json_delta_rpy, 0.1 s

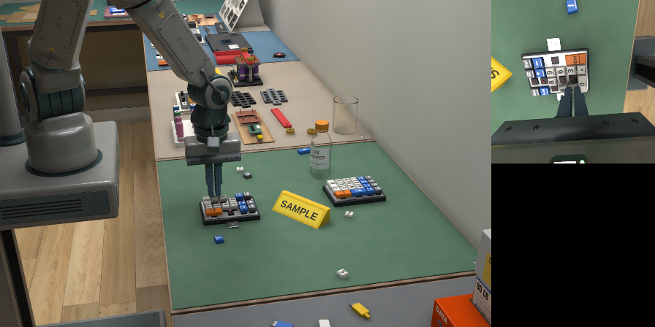R 374 -135 44, 0 0 -100, -100 0 0, 4. Base. Camera 249 -1245 652, 15 88 -44, 98 -18 -2

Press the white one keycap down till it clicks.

{"arm": {"position": {"x": 0.0, "y": 0.1, "z": -0.5}, "grip": 0.06}}
